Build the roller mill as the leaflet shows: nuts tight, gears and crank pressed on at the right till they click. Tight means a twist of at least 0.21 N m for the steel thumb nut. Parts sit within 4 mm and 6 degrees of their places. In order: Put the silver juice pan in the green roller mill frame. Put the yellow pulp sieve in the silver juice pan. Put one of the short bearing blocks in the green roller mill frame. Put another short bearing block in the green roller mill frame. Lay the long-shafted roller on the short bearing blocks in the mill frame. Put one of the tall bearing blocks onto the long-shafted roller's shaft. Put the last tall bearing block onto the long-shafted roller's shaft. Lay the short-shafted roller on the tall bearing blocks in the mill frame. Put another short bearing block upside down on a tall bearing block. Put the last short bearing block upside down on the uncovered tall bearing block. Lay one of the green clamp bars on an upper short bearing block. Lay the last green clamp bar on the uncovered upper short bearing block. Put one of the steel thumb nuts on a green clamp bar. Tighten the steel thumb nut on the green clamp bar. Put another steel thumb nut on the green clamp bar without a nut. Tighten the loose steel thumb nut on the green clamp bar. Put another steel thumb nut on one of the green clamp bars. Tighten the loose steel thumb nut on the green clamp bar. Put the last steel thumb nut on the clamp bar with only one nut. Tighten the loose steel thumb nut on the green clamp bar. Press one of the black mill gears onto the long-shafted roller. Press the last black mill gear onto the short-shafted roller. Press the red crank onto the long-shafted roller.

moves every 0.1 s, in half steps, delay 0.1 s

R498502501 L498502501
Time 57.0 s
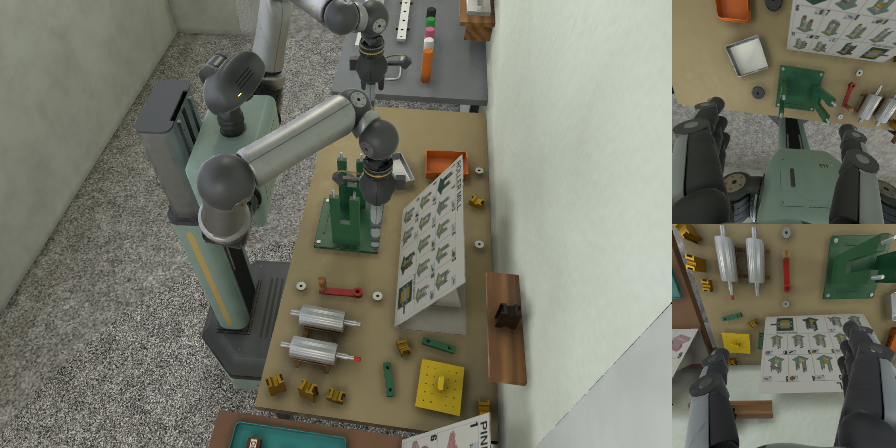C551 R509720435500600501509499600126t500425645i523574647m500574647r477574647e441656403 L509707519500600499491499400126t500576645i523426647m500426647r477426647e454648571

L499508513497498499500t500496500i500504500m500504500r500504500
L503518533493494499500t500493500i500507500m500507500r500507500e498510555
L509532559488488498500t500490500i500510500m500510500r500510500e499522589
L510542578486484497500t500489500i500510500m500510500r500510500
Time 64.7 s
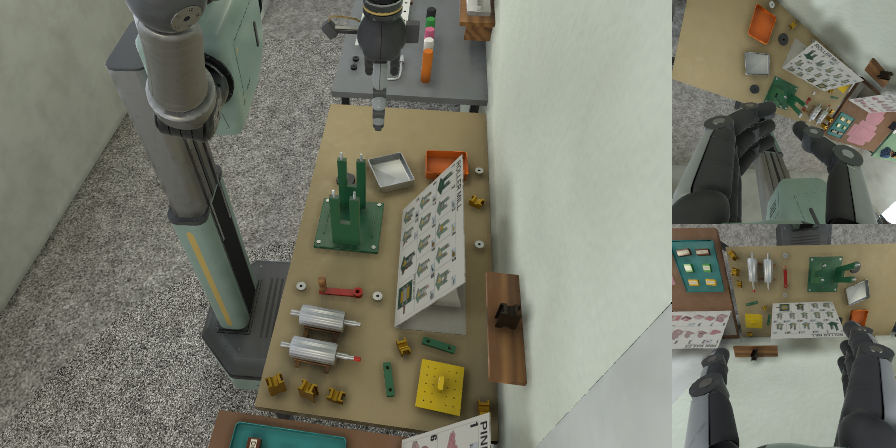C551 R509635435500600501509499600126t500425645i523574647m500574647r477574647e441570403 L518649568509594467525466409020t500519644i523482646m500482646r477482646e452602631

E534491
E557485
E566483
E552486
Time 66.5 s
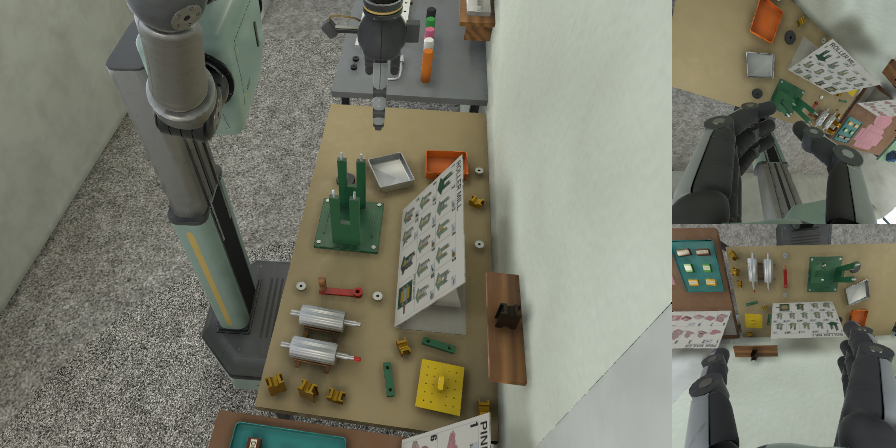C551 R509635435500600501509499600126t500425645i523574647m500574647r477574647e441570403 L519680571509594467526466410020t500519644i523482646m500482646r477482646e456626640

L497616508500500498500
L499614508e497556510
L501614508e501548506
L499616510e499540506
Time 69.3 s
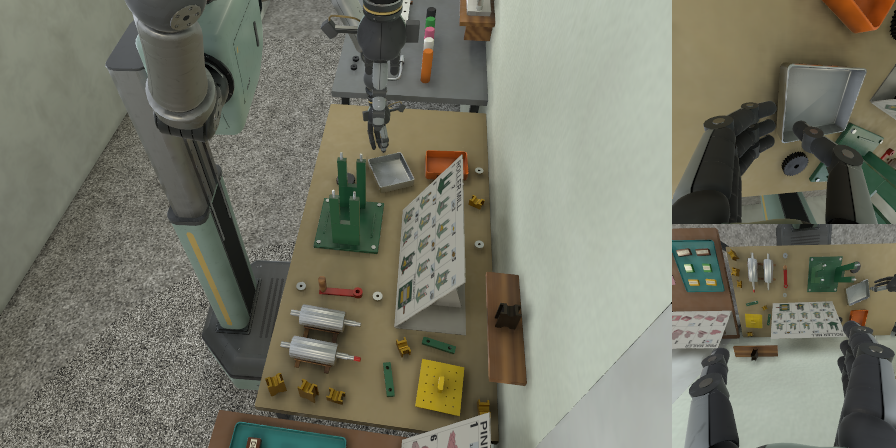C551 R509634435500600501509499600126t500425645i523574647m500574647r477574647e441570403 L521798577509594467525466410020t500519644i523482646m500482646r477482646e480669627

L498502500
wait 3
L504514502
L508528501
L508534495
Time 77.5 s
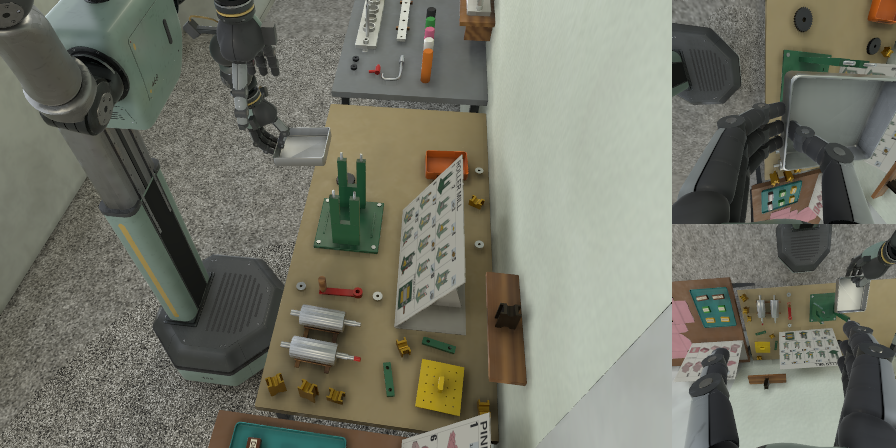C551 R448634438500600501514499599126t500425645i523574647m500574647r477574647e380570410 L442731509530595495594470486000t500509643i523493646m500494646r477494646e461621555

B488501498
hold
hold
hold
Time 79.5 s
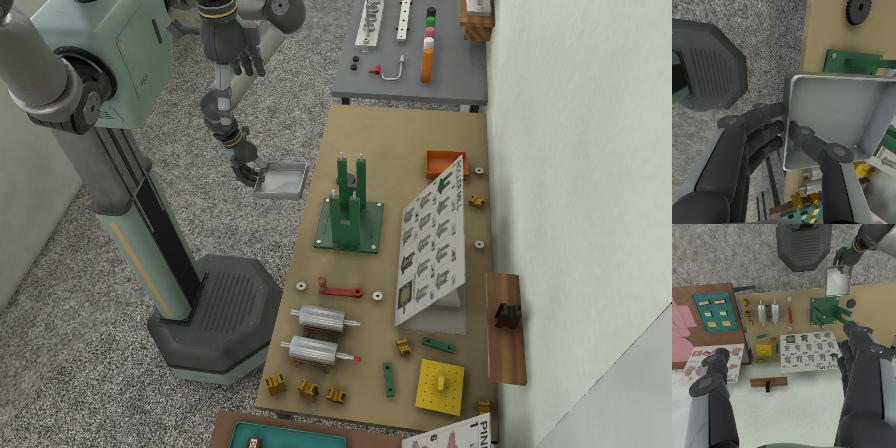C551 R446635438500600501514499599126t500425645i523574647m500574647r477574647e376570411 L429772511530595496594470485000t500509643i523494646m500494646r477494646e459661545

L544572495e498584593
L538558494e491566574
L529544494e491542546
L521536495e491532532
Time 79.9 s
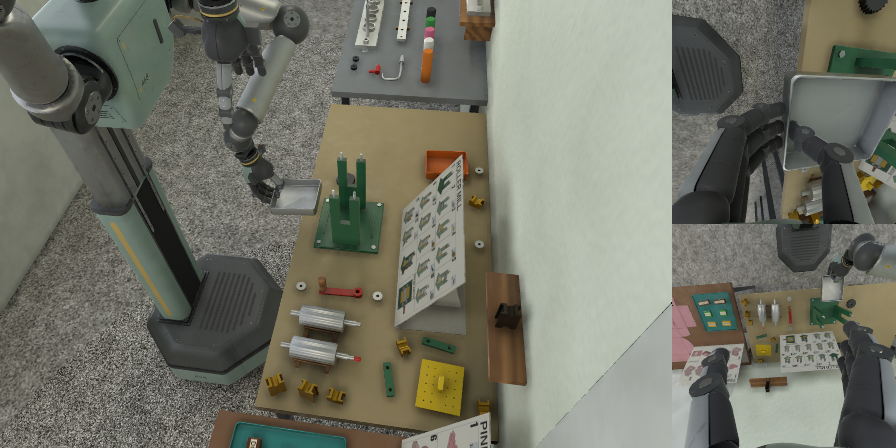C551 R446634439500600501514499599126t500425645i523574647m500574647r477574647e376570411 L437786510529596496595471486000t500509643i523493646m500494646r477494646e457675560

L518528495e492526526
L514526498e493520519
L510520499t500478488i500515493m500515493e496512511
L504516499
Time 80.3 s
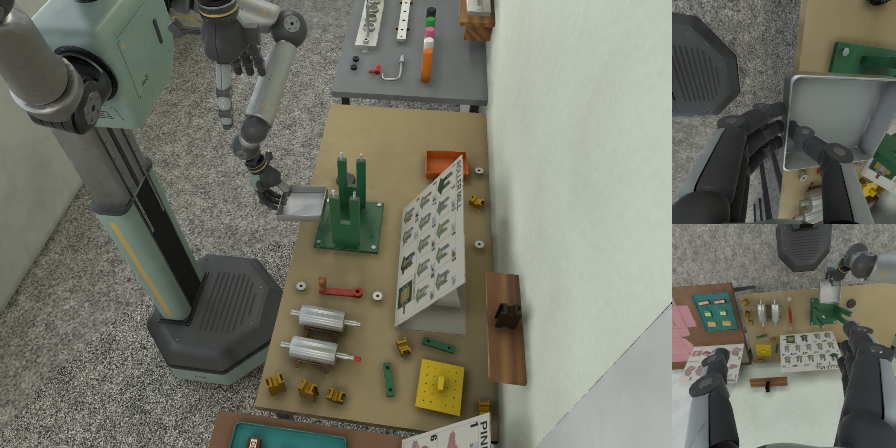C551 R446635439500600501514499599126t500425645i523574647m500574647r477574647e376570411 L441792510529596496595471485000t500509643i523494646m500494646r477494646e456680564

L502512500
L502512500
L502508500
hold
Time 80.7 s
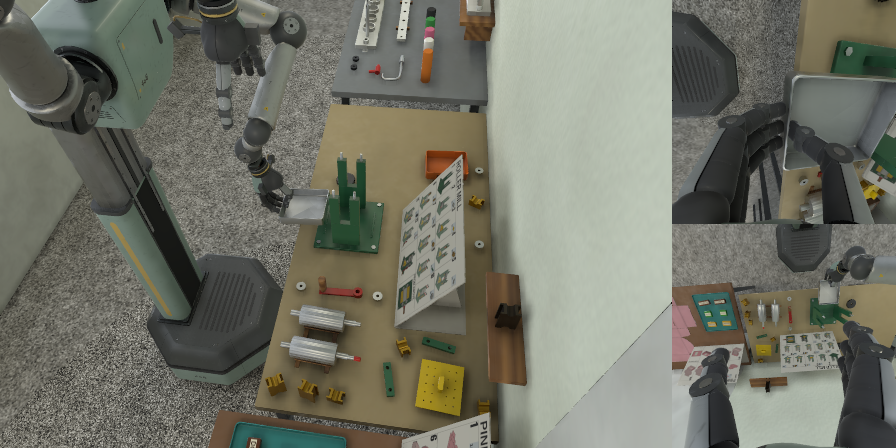C551 R446635438500600501514499599126t500425645i523574647m500574647r477574647e376570411 L442794509529596496594471486000t500510644i523494646m500494646r477494646e455681564

hold
L498500502500500498500
hold
hold
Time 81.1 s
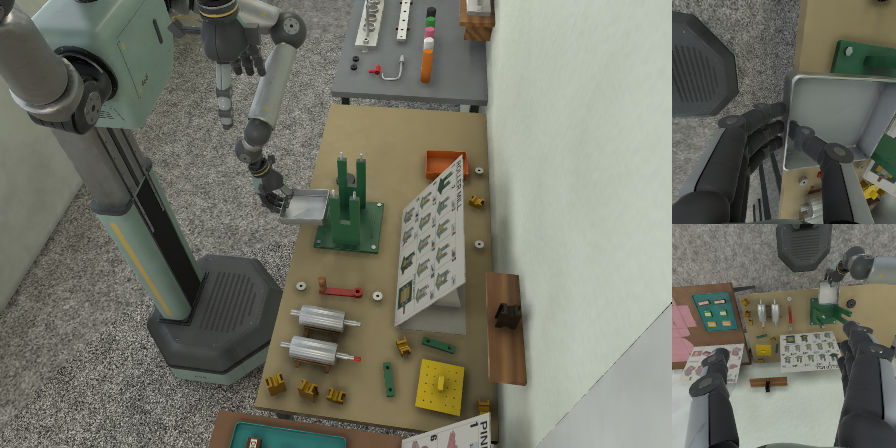C551 R446635438500600501514499599126t500425645i523574647m500574647r477574647e376570411 L442794509530595496594470486000t500510644i523494646m500494646r477494646e455681564

hold
hold
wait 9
L516506502501500510500
L539510502503500520500
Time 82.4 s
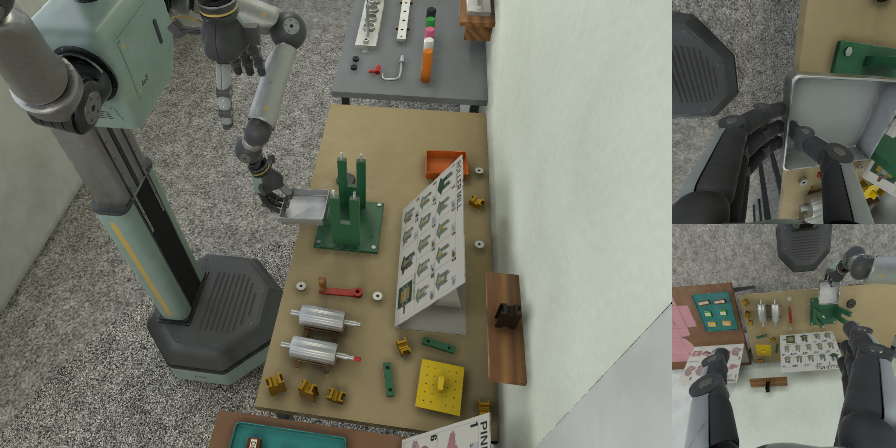C551 R446635438500600501514499599126t500425645i523574647m500574647r477574647e376570411 L443795510526596496595473485000t500510644i523494646m500494646r477494646e456680565

L564510496502500516500
L583508487499500508500
L591508484499500506500
L591506486501500504500
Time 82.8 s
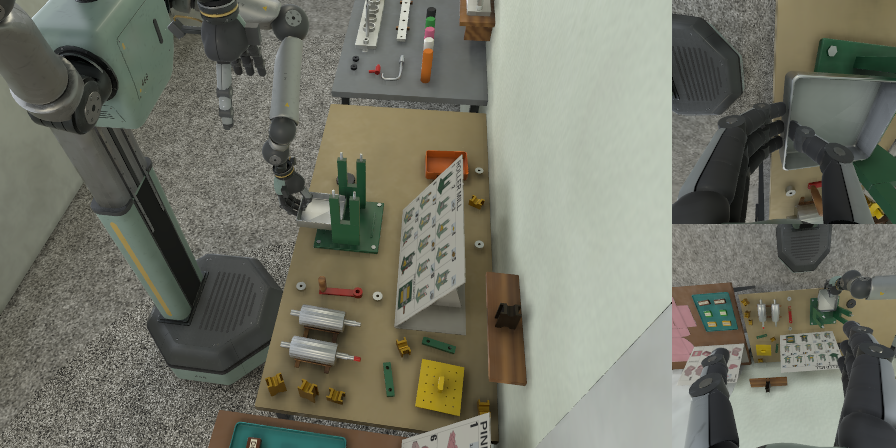C551 R446635439500600501514499599126t500425645i523574647m500574647r477574647e376570411 L460797508517599497597483485000t500510644i523494646m500494646r477494646e457677566

L581504488500500502500e505486477
L567504490500502502500e502492475
L544506493
L522508497500500500500
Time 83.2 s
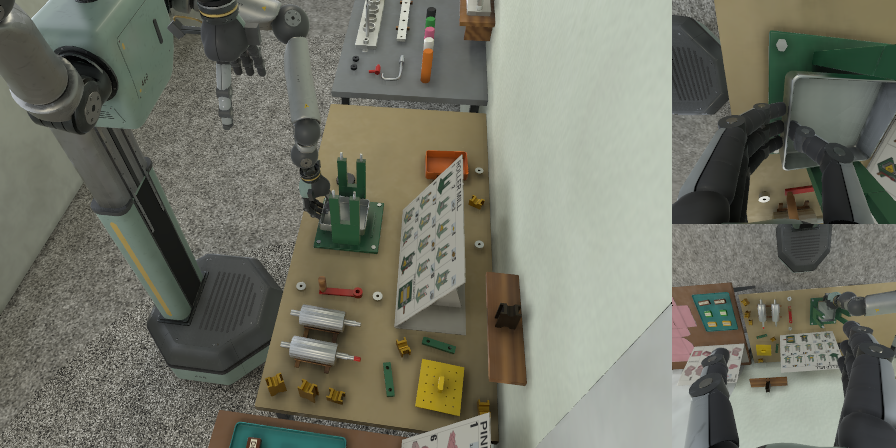C551 R446635438500600501514499599126t500425645i523574647m500574647r477574647e376570411 L474798506514599498598486485000t500510644i523494646m500494646r477494646e457676561

L508506499
hold
hold
hold
hold
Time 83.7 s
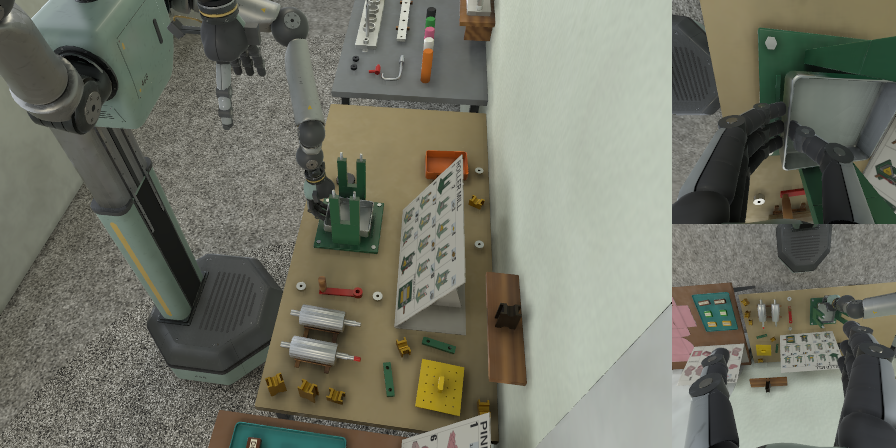C551 R446635438500600501514499599126t500425645i523574647m500574647r477574647e376570411 L475799505514599498598486485000t500510644i523494646m500494646r477494646e457676560

hold
L498500502
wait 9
L498502500
L498508500
L496512503
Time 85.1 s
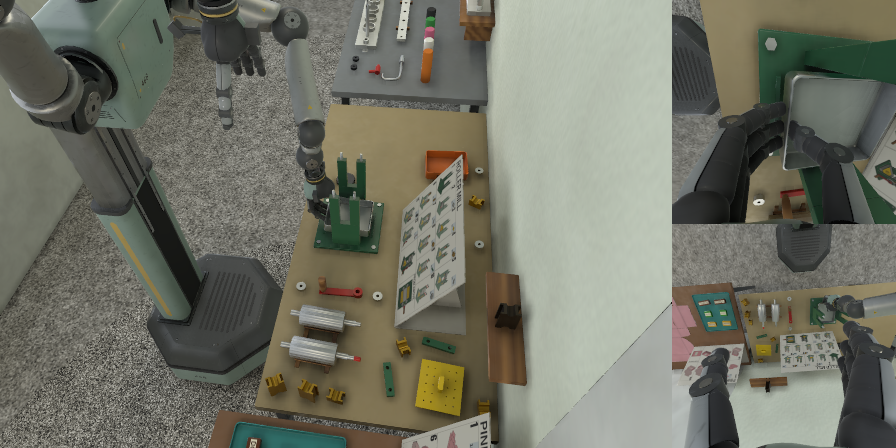C551 R446635439500600501514499599126t500425645i523574647m500574647r477574647e376570411 L475799506514599498598486485000t500510644i523494646m500494646r477494646e457677560

L496510503498498498500m500515492
L498510500
L498512500
L498512500
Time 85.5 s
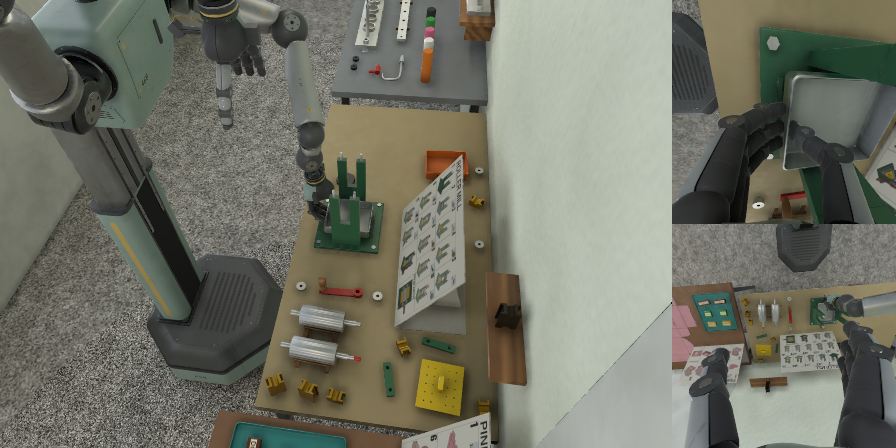C551 R446635439500600501514499599126t500425645i523574647m500574647r477574647e376570411 L475802506514599497598485486000t500510644i523494646m500494646r477494646e456679560

L500510500500500498500
L504508499499500494500
L502510500499500494500
L498510500499500494500
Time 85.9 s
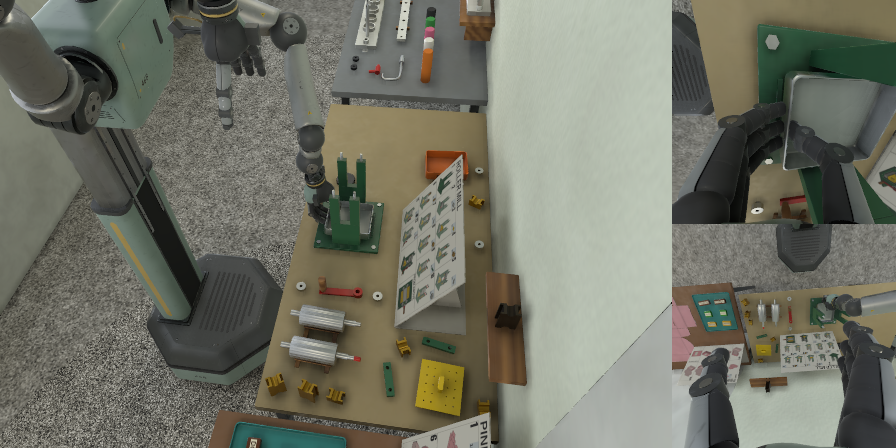C551 R446635438500600501514499599126t500425645i523574647m500574647r477574647e376570411 L476804506516599497598483486000t500510644i523494646m500494646r477494646e455680560

L498510500499500494500
L498512500499500494500
L496512501499500494500
L498500500500500498500
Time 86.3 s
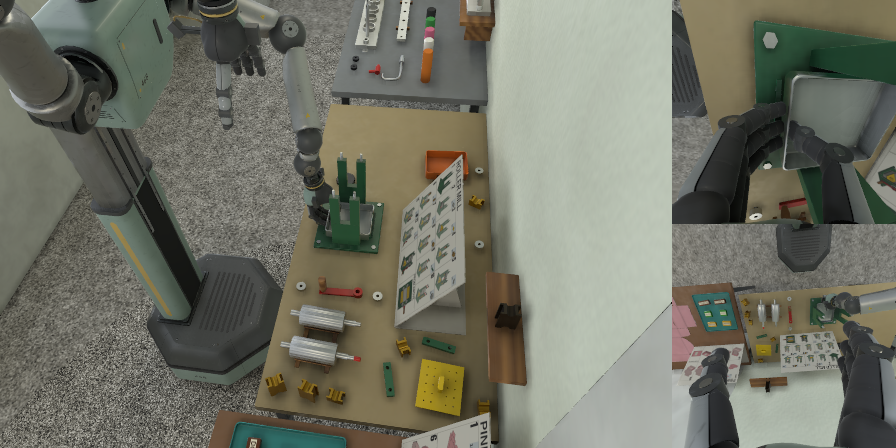C551 R446634439500600501514499599126t500425645i523574647m500574647r477574647e376570411 L476806506520598497597480486000t500510644i523494645m500494646r477494646e455682560

L498500500500500502500
hold
hold
hold
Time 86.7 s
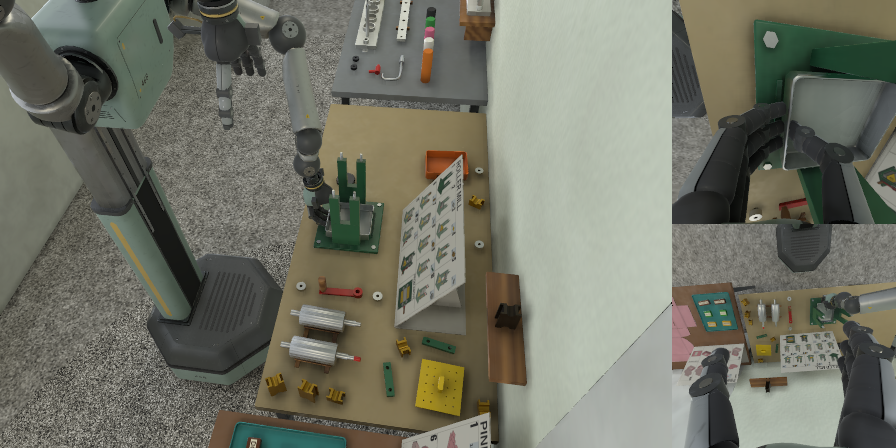C551 R446635438500600501514499599126t500425645i523574647m500574647r477574647e376570411 L476806506519598497597481486000t500510644i523494645m500494646r477494646e455681560

hold
Lt500479489i500513493r500513494
L498502502t500489495i500506497m500507497r500506497
L498502502500500500500t500501500i500500501m500500501r500501500
Li500499500m500499500r500499500
hold
Lt500500499i500499499m500499499r500499499
Lt500501500i500498500m500498500r500498500
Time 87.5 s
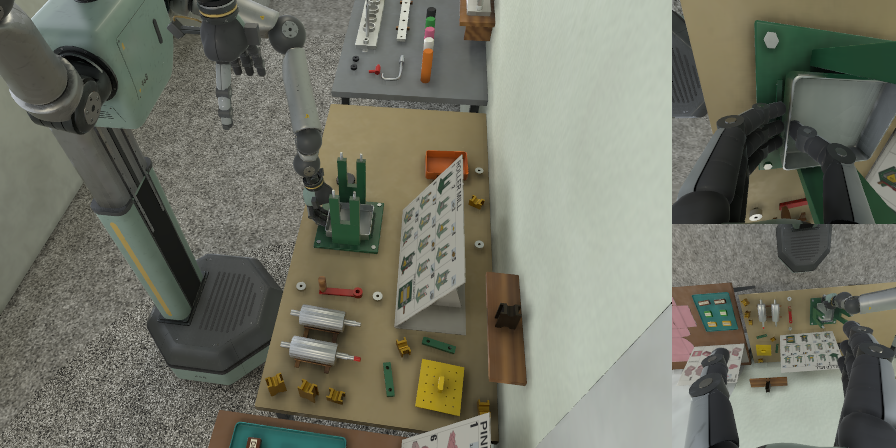C551 R446635438500600501514499599126t500425645i523574647m500574647r477574647e376570411 L476806506519598497597481486002t500512644i523492645m500492646r477492646e455681560

Lt500505500i500493500m500494500r500493500
Lt500509501i500490501m500490501r500491501
Lr500492501
Lt500504501
Lt500501500
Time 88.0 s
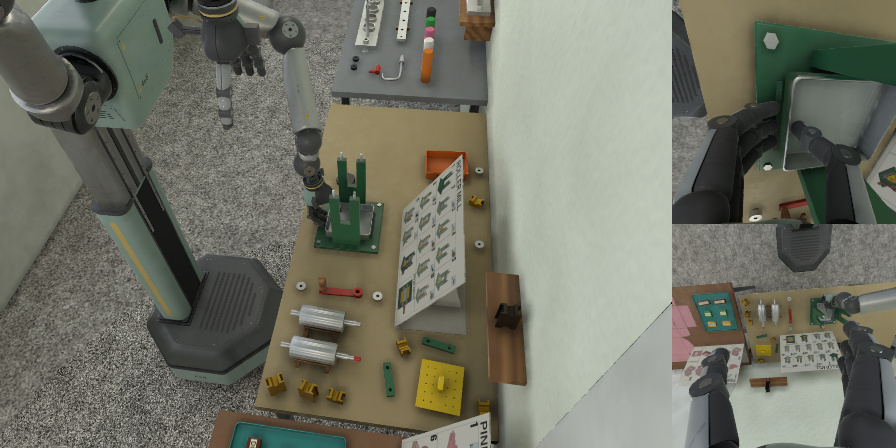C551 R446635439500600501514499599126t500425645i523574647m500574647r477574647e376570411 L476806506519598497597481486018t500519645i523483646m500483647r477484646e455682560

hold
Lr500499500
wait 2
R501524492500508500500t500502500i500498500m500498500r500498500 L498476500
R506550483500516500500t500505500i500495500m500495500r500495500 L493450507
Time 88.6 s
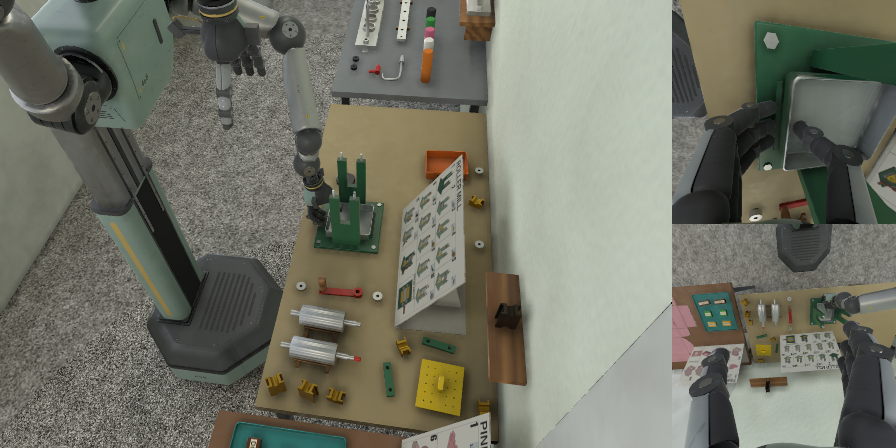C551 R447636438500600501517499599126t500425645i523573647m500573647r477573647e377571409 L475804506519598497597481486020t500520645i523482647m500482647r477482647e455680560

R508574473500522500500t500508500i500492500m500492500r500492500 L479432523500500502500
R511590466500528500500t500510500i500490500m500490500r500490500 L462424544501500506500
R513604464500532500500t500510500i500490500m500490500r500490500e524546446 L449422562501500506500
R513606464500532498500t500508500i500489500m500489500r500489500e523546452 L442426569501500506500
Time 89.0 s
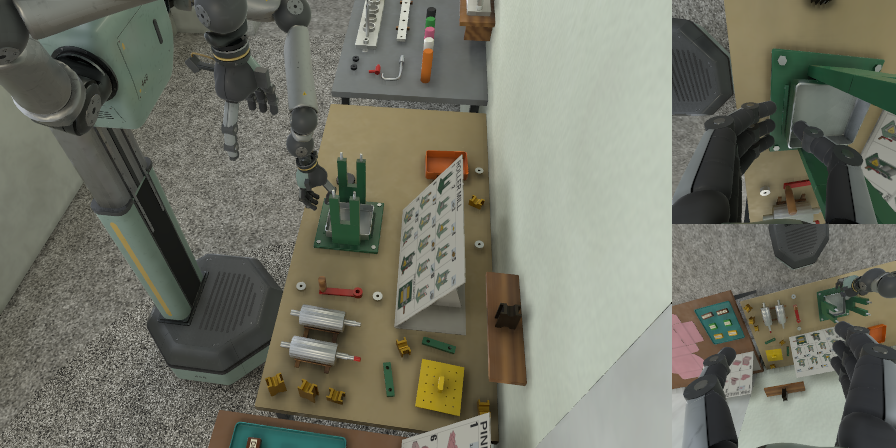C551 R450655430499600501536499593108t500436646i523562647m500562647r477562647e382580398 L468787514517599497598483486020t500520645i523482647m500482647r477482647e459669574

R513608464500534498500t500507499i500489499m500489499r500489499e526550456 L441430576501500508500
R512608462500534498500t500506499i500489499m500489499r500489499 L445430581503498508500
R514608459500534498500t500506500i500490500m500490500r500490500 L457430587503498508500e488442585
R514610459500534498500t500507499i500489500m500489500r500489500e534570456 L467430592501500508500e478438594
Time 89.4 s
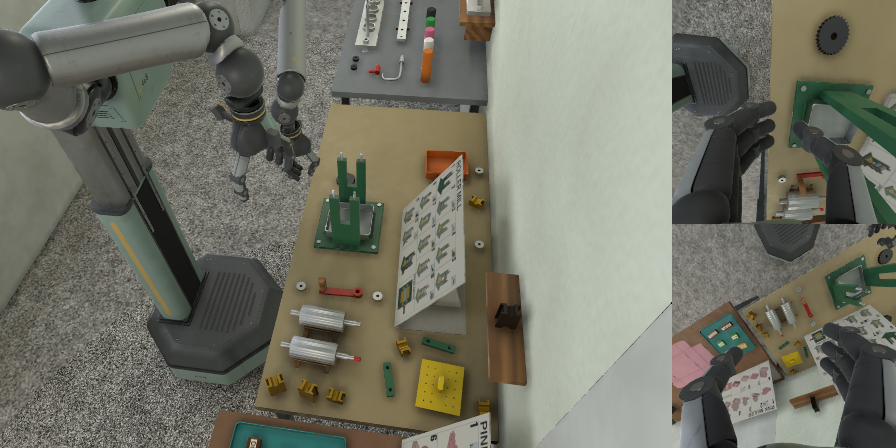C551 R453679422500600501559500581088t500443645i523549646m500549646r477549646e388591389 L457771531513599498598487486020t500520645i523482647m500482647r477482647e458657592

R514610461498534500500t500509499i500489500m500489500r500489500 L478432596501500508500e465442602
R514608461498534498500t500510500i500488500m500488500r500488500e531572467 L489436599501500508500e455444602
R514610461500534498500t500510500i500488500m500488500r500488500e527578466 L499436601501500508500e441448604
R514608459500534498500t500510500i500488500m500488500r500488500e523584466 L507436598501500506500e427470606
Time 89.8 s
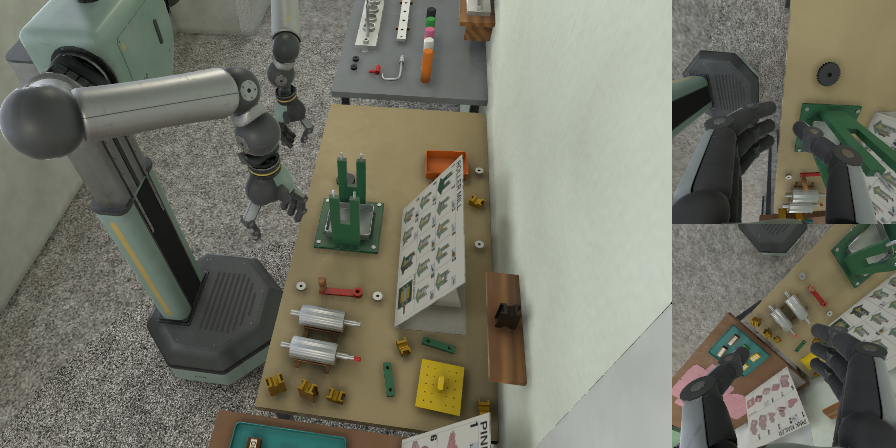C551 R457703413499600501578500563065t500452645i523535647m500535647r477535646e395607381 L455756552508600498599492486020t500520645i523482647m500482647r477482647e448645615

R514610459500532498500t500510500i500488500m500488500r500488500e522584474 L512440595503500506500e422480599
R514608459500532498500t500510500i500489500m500489500r500489500e521582481 L514444593503500506500
R516608459500534498500t500511500i500495500m500495500r500495500e518582483 L515450585501500506500
R516608459500534498500t500511500i500496500m500496500r500496500e517576489 L510460569501500506500
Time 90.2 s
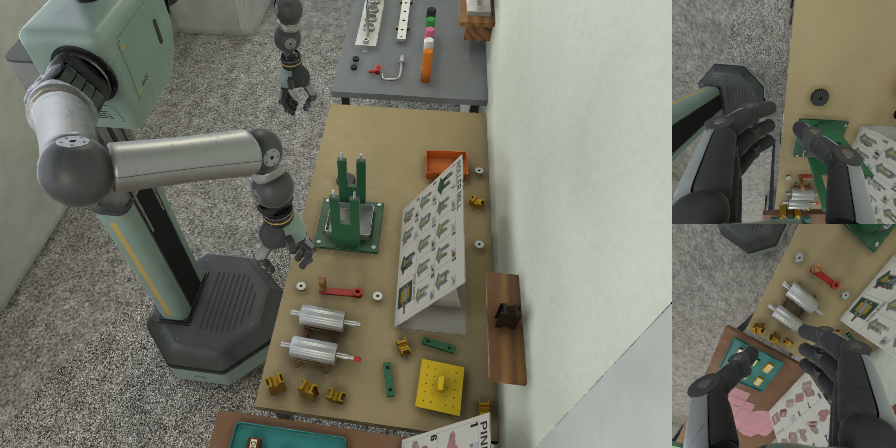C551 R461726404499600501591500541042t500464645i523523647m500523647r477523647e400625376 L458744572504600499599496486020t500520645i523482647m500482647r477482647e431641634

R514612459498534498500t500512500e517580493 L509466557
R516608461498534498500t500502500 L509474545502500502500
R514608461500534498500t500511497i500493498m500493498r500493498 L505480536502500502500
R516606461500532498500t500502500i500499500m500499500r500499500 L504484528
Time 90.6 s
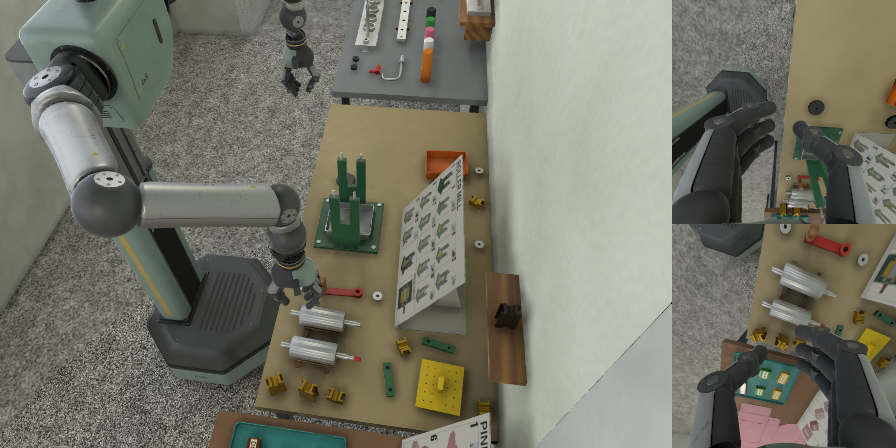C551 R464751395499600500599501515030t500472645i523520646m500520646r477520646e405641377 L459737583501600499599499486020t500520645i523482647m500482647r477482647e422639640

R516602461500532498500t500504500i500501500m500501500r500501500 L503488522500500502500
R515600463500530498500t500504499i500500501m500500501r500500501e528554522 L503492518
R512584470499526496500t500513496i500494498m500494498r500494498 L502494514
R511570476499522496500t500501500i500501500m500501500r500501500 L500494512
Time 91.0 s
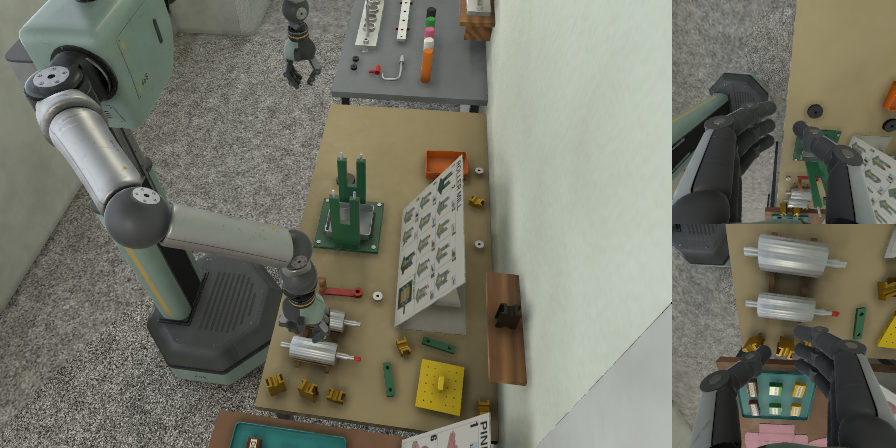C551 R468771387499600500600501492021t500479643i523518646m500518646r477518646e411653381 L460735587500600499599500486020t500520645i523482647m500482647r477482647e419639642

R509556480500518498500t500498502 L497496509
R506544485500514498500
R504536487500510498500
R504530489500508498500
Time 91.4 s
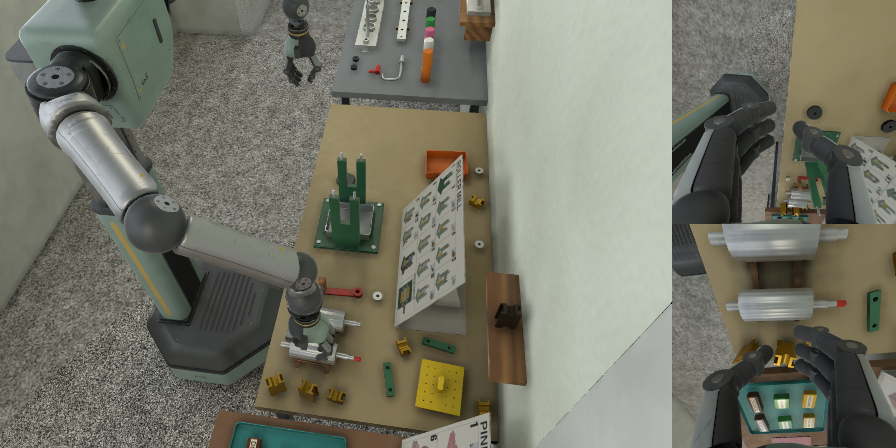C551 R469782383500600500598500481025t500478645i523520646m500520646r477520646e413661384 L460734588500600499599500486020t500520645i523482647m500482647r477482647e418639642

R503522493500506500500
R499516496500506500500
R501514496
R499514496498504498500
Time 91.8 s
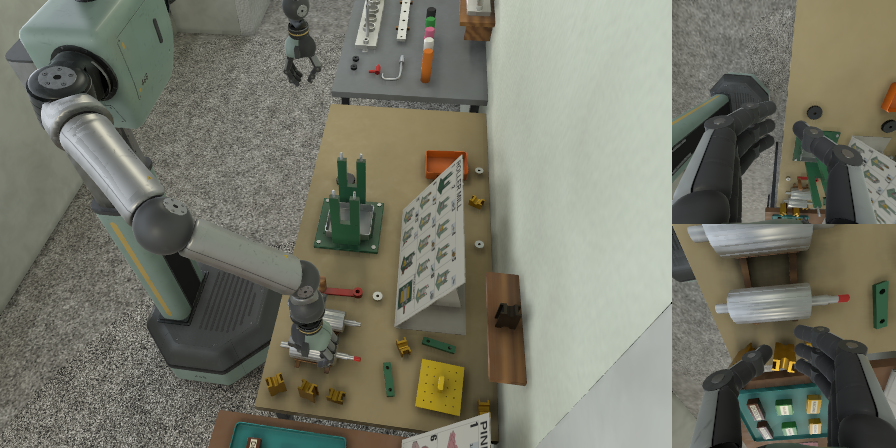C551 R470786382500600500597500477026t500477645i523520646m500520646r477520646e415665386 L460734588500600500599500486020t500520645i523482647m500482647r477482647e418639642

R500510498
R500504498500500500500
hold
hold
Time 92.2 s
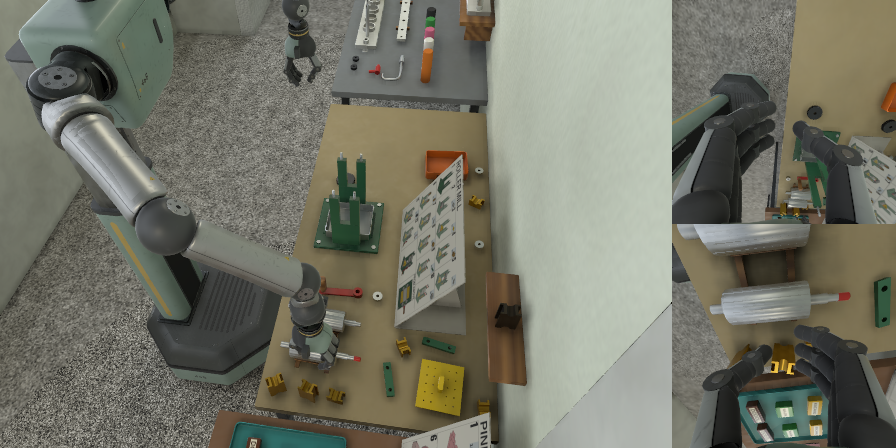C551 R471787381500600500597500476026t500477645i523520646m500520646r477520646e415666387 L460734588500600500599500486020t500520645i523482647m500482647r477482647e418639642

hold
hold
hold
R496502501
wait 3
B502500500
